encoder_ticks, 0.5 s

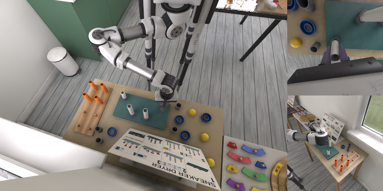R joints 65 95 -101 139 -95 79 64, 555 19 99, 1 0 -100, 18 -98 0, 24. Torso joints 669. Base. Camera 853 -4 815, -41 -13 -90, -19 98 -6
2784,3132,897,3630,962,2943,2779,24,669,0,0,2048

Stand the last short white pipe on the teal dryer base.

2776,3112,848,3621,913,2926,2785,10,669,0,0,2048
